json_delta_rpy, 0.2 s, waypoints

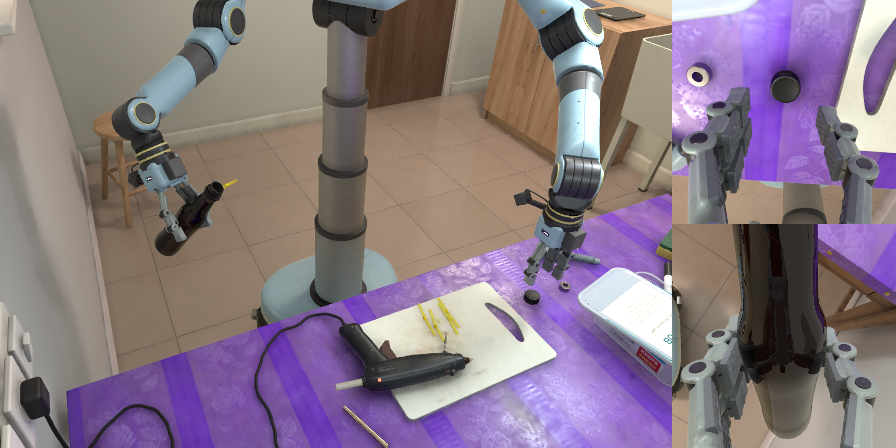R 567 -23 899, 12 54 -83, 99 -1 13, 48. L 255 594 830, -1 0 -100, 85 -53 -1, 50. Camera 1115 600 1527, -69 -38 -61, -50 87 2

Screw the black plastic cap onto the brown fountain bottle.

{"right": {"position": {"x": -0.1, "y": 0.0, "z": 0.0}, "rotation": {"roll": 0.0, "pitch": 0.1, "yaw": 0.0}, "grip": 0.42}, "left": {"position": {"x": 0.8, "y": -3.2, "z": -53.9}, "rotation": {"roll": -0.4, "pitch": -0.7, "yaw": -0.6}}}
